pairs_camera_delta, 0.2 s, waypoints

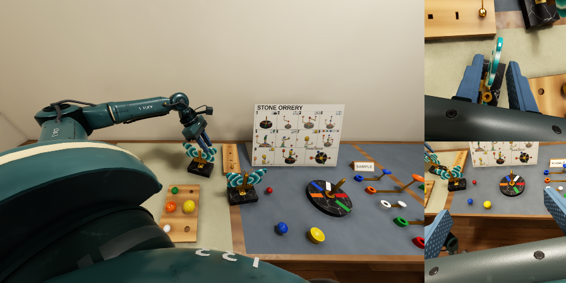R 472 110 -70, -14 -13 98, 98 -17 12, 110. L -19 22 587, 48 77 42, -30 60 -74, 28. Base. Head 39 39. Camera 544, 0 -78 -63

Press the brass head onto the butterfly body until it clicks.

R: position x=+0 y=+0 z=+0 | L: position x=+5 y=-34 z=-26 rotation rx=+0.0 ry=-1.0 rz=+0.5 grip=+6
